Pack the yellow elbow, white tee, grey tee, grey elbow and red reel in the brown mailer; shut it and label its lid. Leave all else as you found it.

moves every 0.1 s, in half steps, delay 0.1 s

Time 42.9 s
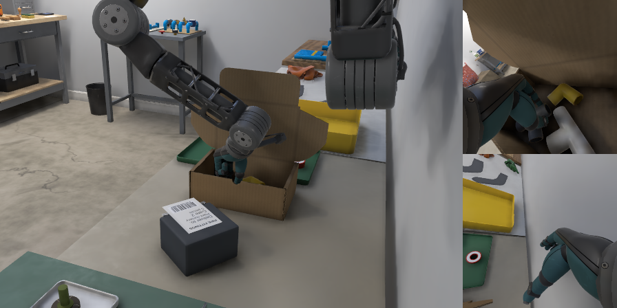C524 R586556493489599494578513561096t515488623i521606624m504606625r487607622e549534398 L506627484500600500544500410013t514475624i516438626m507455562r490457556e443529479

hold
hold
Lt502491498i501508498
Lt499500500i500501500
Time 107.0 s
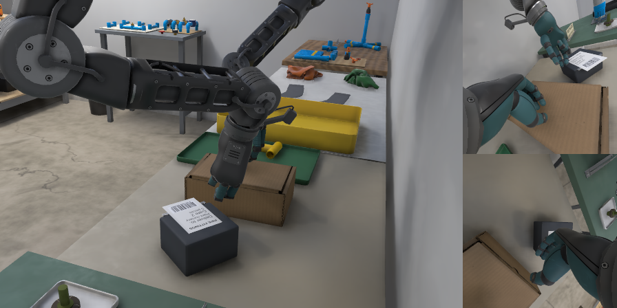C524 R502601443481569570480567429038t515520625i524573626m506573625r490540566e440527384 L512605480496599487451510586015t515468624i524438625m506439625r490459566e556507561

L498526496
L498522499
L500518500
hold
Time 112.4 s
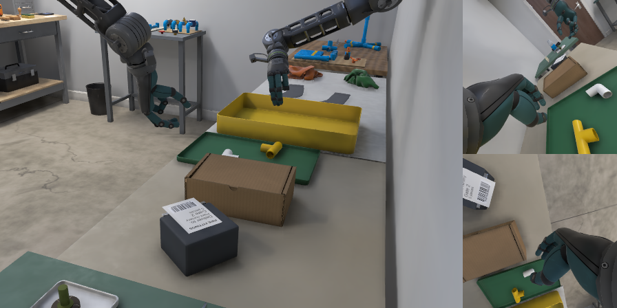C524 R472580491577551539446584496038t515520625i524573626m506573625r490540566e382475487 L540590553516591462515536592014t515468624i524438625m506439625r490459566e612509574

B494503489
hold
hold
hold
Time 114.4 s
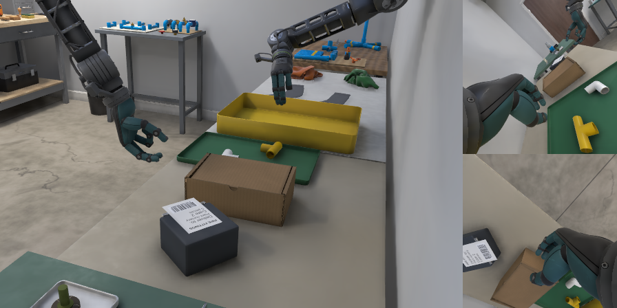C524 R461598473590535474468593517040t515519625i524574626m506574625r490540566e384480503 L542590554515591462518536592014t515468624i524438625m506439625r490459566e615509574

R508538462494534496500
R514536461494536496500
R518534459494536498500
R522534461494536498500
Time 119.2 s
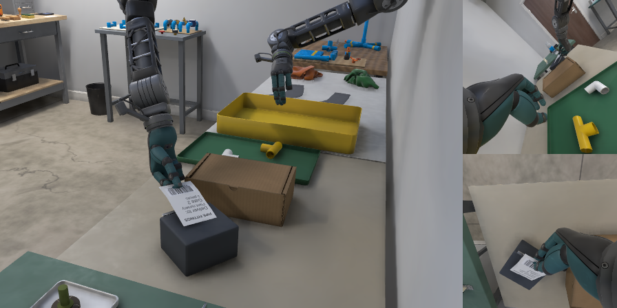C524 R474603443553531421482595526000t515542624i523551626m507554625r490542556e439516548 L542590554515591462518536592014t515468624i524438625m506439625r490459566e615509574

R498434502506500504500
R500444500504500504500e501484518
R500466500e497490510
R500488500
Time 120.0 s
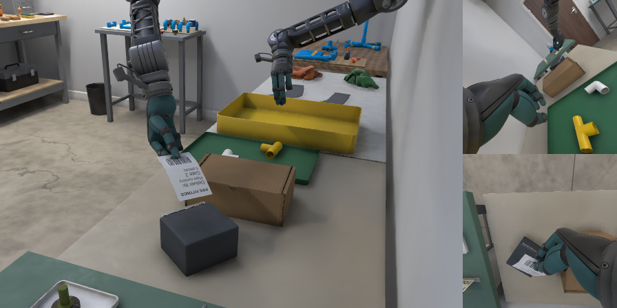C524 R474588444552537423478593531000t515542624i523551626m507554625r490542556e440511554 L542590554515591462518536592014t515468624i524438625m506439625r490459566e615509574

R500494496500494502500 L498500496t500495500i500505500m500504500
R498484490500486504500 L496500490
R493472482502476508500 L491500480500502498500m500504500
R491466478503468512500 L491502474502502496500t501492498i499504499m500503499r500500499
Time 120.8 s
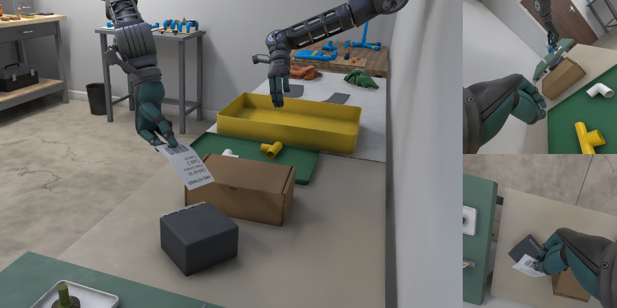C524 R473579439568545442461589523000t515542624i523551626m506554624r490543556e424512544 L539590547517591463520534592001t515460623i523445625m506443624r490460565e615510572

R497460470501462512500e443498435 L482500461502502496500t500507502i501497501m500498502r500500502
R498458468500462510500 L482500459502502496500
R498458464498462510500 L484502459502502496500
R500458464498462510500 L484502461502502496500
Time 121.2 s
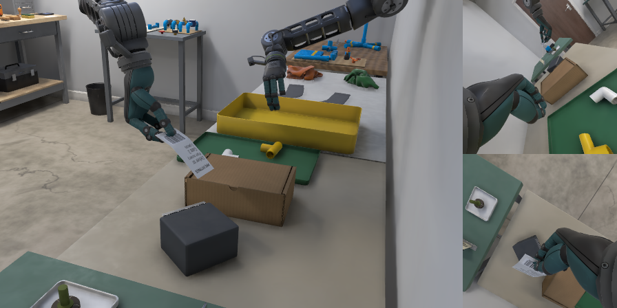C524 R472571433577552463448585511000t515542624i523551626m506554624r490543556e412512530 L535590539519591464523532592000t516460623i524445625m506445625r490460565e613512571

R504460464498462510500 L484502461504502494500
R506460462498462508500 L482500459
R508460460496462508500 L482500459502502496500
R514460457496462506500 L484500461502502494500
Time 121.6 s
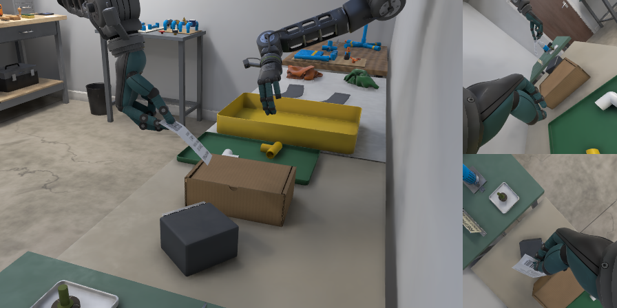C524 R473562426580557485441581495000t515542624i523551626m506554624r490543556e404511514 L532590530522591465525529592004t515463624i524444625m506444625r490460566e611515569

R522466459498460506500 L482500461502502494500
R530474462498460506500 L482500461502502496500
R539486470496462506500 L484500461504500496500
R545498482496462506500 L484500461504500496500
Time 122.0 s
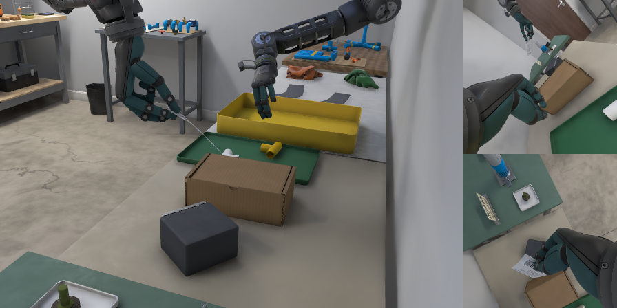C524 R477555418578562507441577476000t515542624i523551626m506554624r490543556e403511497 L528590522525591466527527592004t515463624i524444625m506444625r490460566e608517568

R548514498498460504500 L482502461502502496500
R549528514498460504500 L482500459502502494500
R546538530498462502500 L484500461502502494500
R542544540498462502500 L484500461502500496500
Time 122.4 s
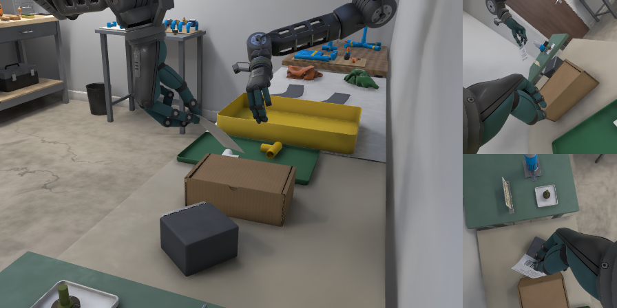C524 R488559419570565530449574456000t515542624i523551626m506554624r490543556e409514485 L524590512528590468529524593004t515463624i524444625m506444625r490460566e602521565

R540546546500462502500 L484502461502500496500
R539548552502462502500 L482500459504502494500
R537550560504460500500 L484500459504502494500
R535552566506460500500 L486500459502500496500
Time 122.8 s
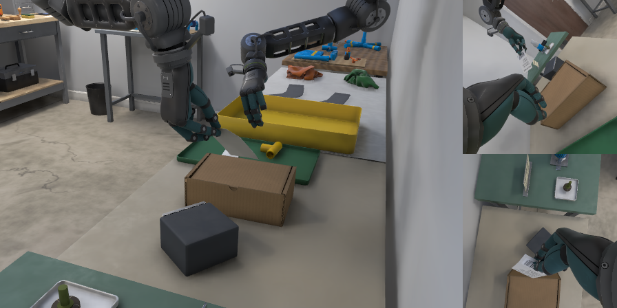C524 R495567428559566547461574445000t515542624i523551626m506554624r490543556e412516484 L521590505531590469531521593004t515463624i524444625m506444625r490460566e598523563

R536552574508462502500 L486500461502500496500e479514479
R536552582512464501500 L486500463502500494500
R537550590514466503500 L486500467
R535544596516470505500 L489500473502500496500
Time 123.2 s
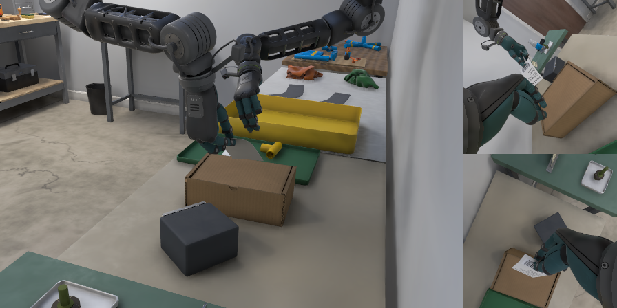C524 R503580447540562568478578442000t515542624i523551626m506554624r490543556e418521485 L517590495535589470532519593004t515463624i524444625m506444625r490460566e592526559

R533534590518474505500 L493498476
R524522573516482505500 L495500480502500498500
R516510549510488503500 L495500488
R507504524 L498500494
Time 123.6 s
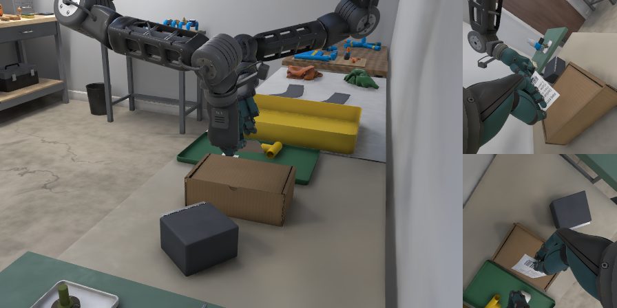C524 R509586464527555579485584447000t515542624i523551626m506554624r490543556e423524486 L516590491537588471532517593004t515463624i524444625m506444625r490460566e590527558

R500502504502500502500
L500500500
hold
R500506500498500500500 L498506500
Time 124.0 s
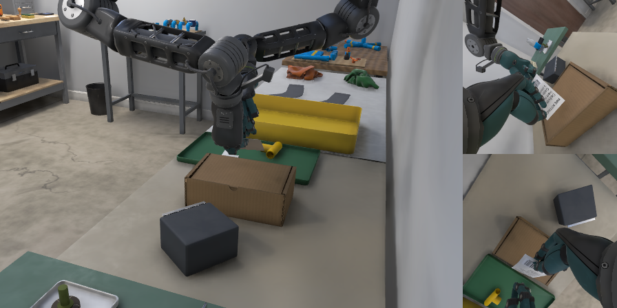C524 R509586467525553581485585449000t515542624i523551626m506554624r490543556e424524487 L516590490537589472532517593004t515463624i524444625m506444625r490460566e590527557

R500522500494500500500 L498518494
R498534498494500502500e500500498 L495528488500502500500
R496540496494500502500 L493532486
R496542492 L495534486
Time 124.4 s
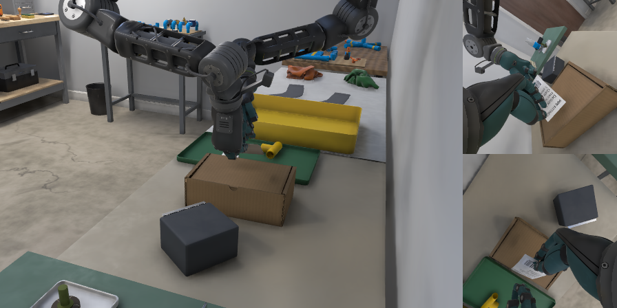C524 R509591467524556580484583447000t515542624i523551626m506554624r490543556e424525487 L515594489537589471532517593004t515463624i524444625m506444625r490460566e589528556

R496544494 L495532486498500500500
R498538494 L495532488
R498530494 L498536490500500500500
R498518494 L498538492
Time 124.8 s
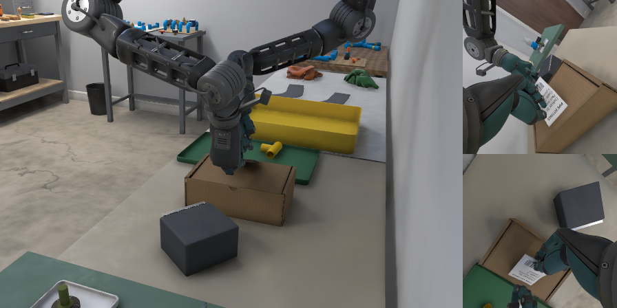C524 R508599465524557579484582446000t515542624i523551626m506554624r490543556e426525487 L514601486537588470533517593004t515463624i524444625m506444625r490460566e586529552

L498540494
L498530498
R500500500
L502506502
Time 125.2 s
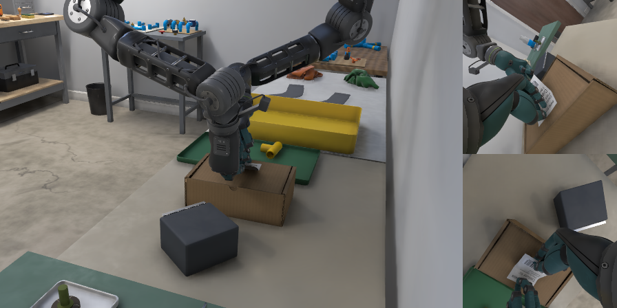C524 R508602464524557579484582446000t515542625i523552626m506553624r490543556e427526486 L513608485537588471533517593004t515463624i524444625m506444625r490460566e583530549

hold
Lt501501501i500500501
Rt501507498i500496499m500497499
Rt500499500i500499500m500499500
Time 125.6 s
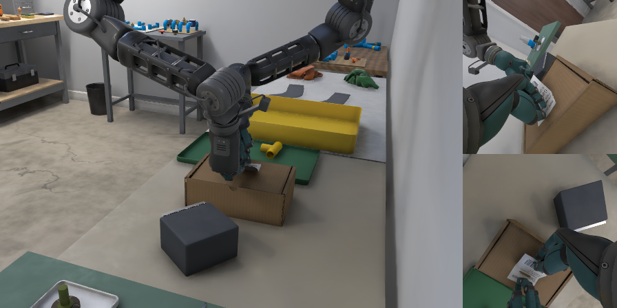C524 R508602464524557579483582446000t515542625i523552626m506553624r490543556e427526486 L513608485537588471533517593003t514462624i524444625m506444625r490460566e583530549

Rt500498500i500502500m500502500 Lt502501501i500499500
Rt500496500i500505500m500504500 Li501498500
Rt500491499i500513499m500511500r500499502
Rt500487499i500517499m500511501r500498506
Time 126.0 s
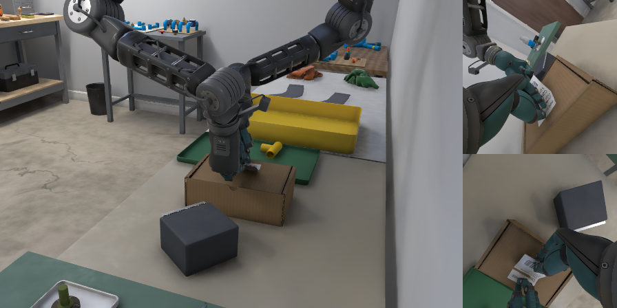C524 R508602464524557579484582445000t515538625i523551626m506555624r490543556e427526486 L513608485537588471533517593003t514462624i523444625m506444625r490460566e583530549

Rt500491499i500518497r500497507
Rt500496500i500513496r500498506 Lt503502501
Ri500503500m500501500r500499504
Ri500496502m500501500 Lt503503500
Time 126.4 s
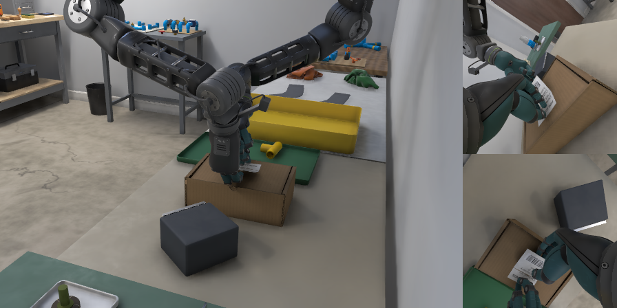C524 R508602465524557579484582446027t515527624i523573623m506566626r490540564e427526487 L513608485537588471533517593003t514461625i524444625m506444625r490460566e583530549

Ri500494502
Rr500500501 Lt504503500
R498500490i500498500m500500499
R493498472 Li500499501
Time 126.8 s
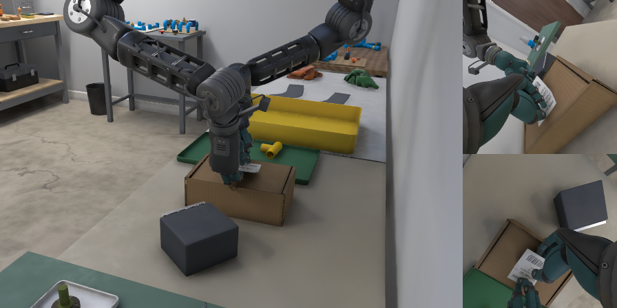C524 R508602464524557579484582446025t515527624i523567625m506567626r490540565e427526486 L513608485537588471533517593003t514462624i524444625m506444625r490460566e583530549

R488496455m500499499
R486494451 Lt503503501
R485488449 L504506502i500498500
R483476443
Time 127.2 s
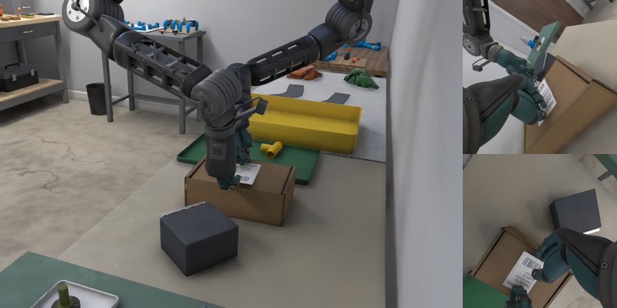C524 R506601457524557579484582446024t515527624i523567625m506567625r490540566e427525483 L513608485536588471533518593003t515463624i524444626m506444625r490460566e583530549

R481466439 L504500500
R481458437 L504490500t504503502
R483454443 L500482492i500501500
R486456455 L493480474t499500500
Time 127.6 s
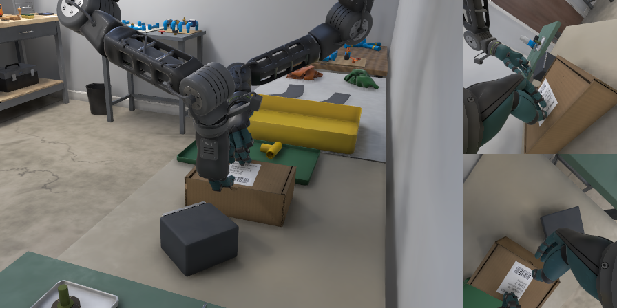C524 R502595444524557579483582445024t515527624i523567625m506566625r490540566e427523477 L514607485537588471533517593006t517464625i524443626m506444625r490460566e583530550

R488470469 L488488461t497498499
R495486484 L488502459t497498499
L491514470
L493520484t499499500
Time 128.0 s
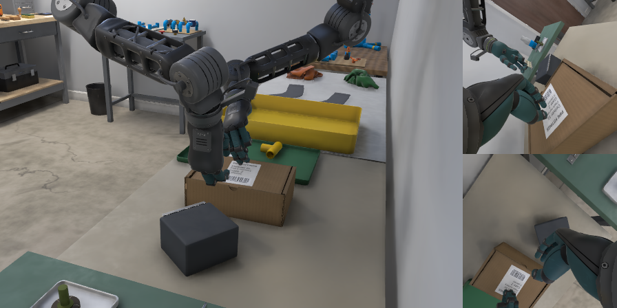C524 R500588437524557579483582445024t515527624i523567625m506566625r490540566e426521473 L512605478537588471533517593005t516464625i524444625m506444625r490460566e581531547

L498518494
L500510500
L500500500
L502488500
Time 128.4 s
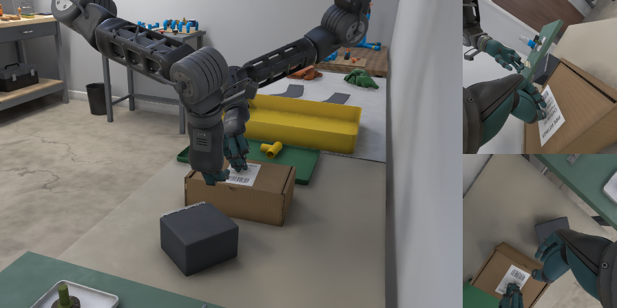C524 R500588437524557579484582445024t515527624i523567625m506566625r490540566e426521473 L511608476537588471533517593003t514462624i524444625m506444625r490460566e579532545

L498480490
L493480474
L488490461
L488504459
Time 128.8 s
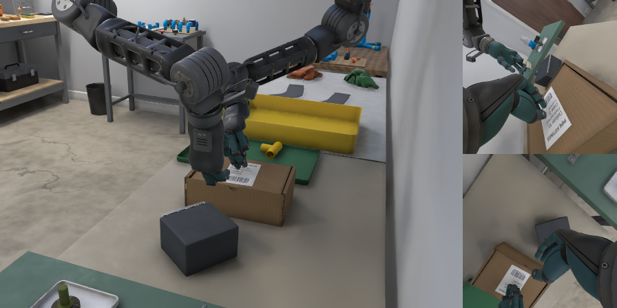C524 R500588437524557579484582446024t515527624i523567625m506566625r490540566e426521473 L510605474537588471533517593004t515462625i524444625m506444625r490460566e579532545

L490514468
L493518482
L498518496
L500512500
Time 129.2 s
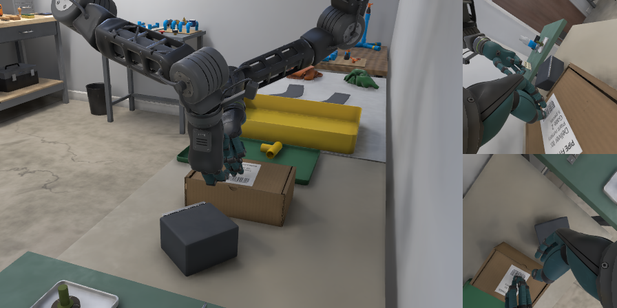C524 R500588437524557579483582445024t515527624i523567625m506566625r490540566e426521473 L508607467537588471533517593004t515462625i524444625m506444625r490460566e575533540

Le504502492
hold
hold
Lt502501500
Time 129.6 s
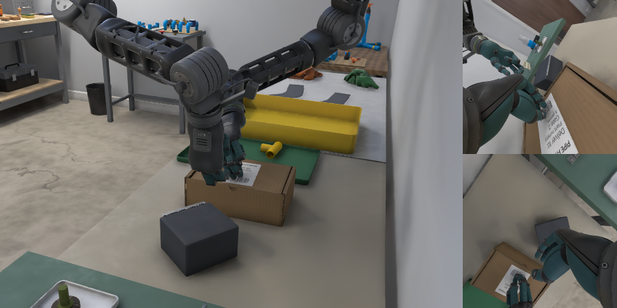C524 R500588437524557579484582445024t515527624i523567625m506566625r490540566e426521473 L508608467537588471533517593003t514462625i524444625m506444625r490460566e575533539

hold
Rt500488500i500512500m500512500 L500488500t502513500i501488500m500488500
Rt500487500i500513500m500513500 L500464500t502528499i500475500m500480500
L502442506t500523499i500479500m500479500
L509432514t499512500
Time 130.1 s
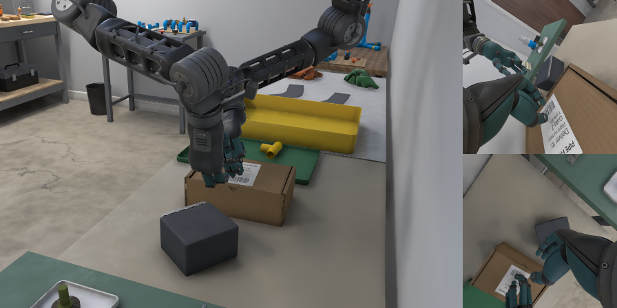C524 R500588437524557579484582445042t515519624i523576626m506576625r490540566e426521473 L508605467537588471533517593027t516475625i524432626m506433625r490460566e576533540

L517432525t499502501
L528434539
L532442546t500499500
L530452543
